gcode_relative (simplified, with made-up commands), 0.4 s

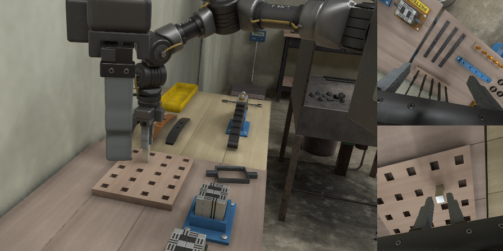R 543 -492 87, 0 0 -100, -38 -93 0, 26. L 613 156 406, 0 0 -100, 0 100 0, 110. Base. Camera 608 494 537, -17 -91 -36, -98 16 8

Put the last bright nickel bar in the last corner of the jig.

T1 G91 G1 X0.6 Y-0.2 Z2.4 A-0.2 B0.1 C0.0 S13.0
